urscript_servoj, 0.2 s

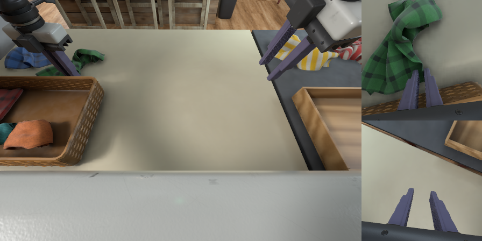R joints 140 49 -122 117 -69 78 -45, 426 -219 906, 21 0 -98, -95 -25 -20, 36. L joints 110 54 -113 85 102 -85 19, 511 364 794, 0 0 -100, -14 -99 0, 12. Torso joints 194. Base. Head 0 60. Camera 137 0 1146, 50 0 -87, 0 -100 0
servoj([2.4429, 0.8518, -2.1259, 2.0445, -1.2046, 1.3652, -0.7890]) # right
rq_move(183) # right
servoj([1.9210, 0.9491, -1.9804, 1.4766, 1.7802, -1.4750, 0.3350]) # left
rq_move(231) # left
set_torso([0.194])
set_base([0.000, 0.000, 0.0000])
set_head([-0.0001, 1.0460])

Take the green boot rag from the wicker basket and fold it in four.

servoj([2.4426, 0.8507, -2.1256, 2.0434, -1.2042, 1.3654, -0.7891]) # right
servoj([1.9179, 0.9535, -1.9799, 1.4688, 1.7782, -1.4751, 0.3240]) # left
rq_move(243) # left
set_base([0.000, 0.000, 0.0002])
